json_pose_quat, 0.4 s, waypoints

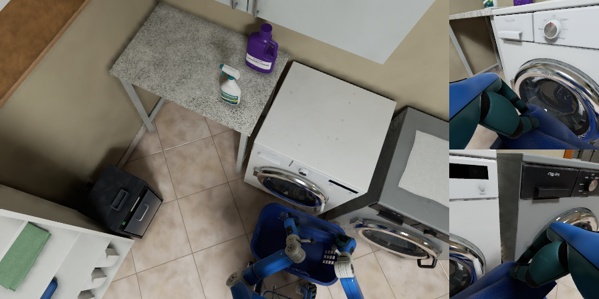R 548 -110 689, 43 37 -82, 65 -76 0, 0, tips 18 35 125, 17 52 125, 7 45 63. L 546 115 690, 43 -36 -83, -64 -77 0, 0, tips 19 -34 125, 17 -52 126, 7 -45 63. Base. Camera 246 414 2282, 33 11 -94, 32 -95 1
{"right": {"position": [0.548, -0.110, 0.689], "rotation": [0.102, -0.896, -0.330, -0.278], "gripper": 0.000, "thumb": [0.018, 0.035, 0.125], "index": [0.017, 0.052, 0.125], "middle": [0.007, 0.045, 0.063]}, "left": {"position": [0.546, 0.115, 0.690], "rotation": [0.099, 0.898, -0.326, 0.278], "gripper": 0.000, "thumb": [0.019, -0.034, 0.125], "index": [0.017, -0.052, 0.126], "middle": [0.007, -0.045, 0.063]}, "base": [0.000, 0.000, 0.000]}

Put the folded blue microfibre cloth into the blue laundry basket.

{"right": {"position": [0.548, -0.111, 0.595], "rotation": [0.103, -0.896, -0.331, -0.278], "thumb": [0.021, 0.077, 0.102], "index": [0.026, 0.013, 0.101], "middle": [0.007, 0.045, 0.062]}, "left": {"position": [0.546, 0.116, 0.595], "rotation": [0.099, 0.898, -0.327, 0.278], "thumb": [0.021, -0.076, 0.102], "index": [0.025, -0.013, 0.100]}}
